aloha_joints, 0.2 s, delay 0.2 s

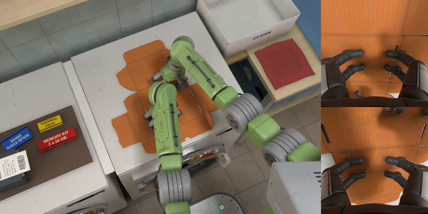R joints -12 44 18 28 45 -106 -45, 652 -23 13, 0 21 -98, 0 98 21, 44, tips 18 -30 129, 18 30 131, -18 30 131, -18 -28 130. L joints -18 -2 74 20 36 -111 -36, 529 52 1, 1 -1 -100, 0 100 -1, 46, tips 18 30 131, 18 -31 131, -18 -30 130, -18 31 131. Torso joints 727. Base. Camera 117 247 1274, 34 -15 -93, -40 -91 0
[-0.309, -0.037, 1.292, 0.347, 0.637, -1.939, -0.632, 0.36, 0.018, 0.030, 0.131, 0.018, -0.031, 0.131, -0.018, -0.030, 0.130, -0.018, 0.031, 0.131, -0.209, 0.765, 0.308, 0.497, 0.793, -1.849, -0.783, 0.35, 0.018, -0.030, 0.129, 0.018, 0.030, 0.131, -0.018, 0.030, 0.131, -0.018, -0.028, 0.130, 0.727, 0.000, 0.000, 0.000]

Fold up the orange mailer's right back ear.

[-0.306, -0.036, 1.260, 0.347, 0.631, -1.909, -0.649, 0.42, 0.019, 0.033, 0.133, 0.018, -0.035, 0.134, -0.018, -0.030, 0.131, -0.018, 0.033, 0.134, -0.202, 0.761, 0.321, 0.497, 0.805, -1.865, -0.781, 0.37, 0.018, -0.033, 0.132, 0.018, 0.031, 0.131, -0.018, 0.031, 0.131, -0.018, -0.032, 0.132, 0.726, 0.000, 0.000, 0.000]
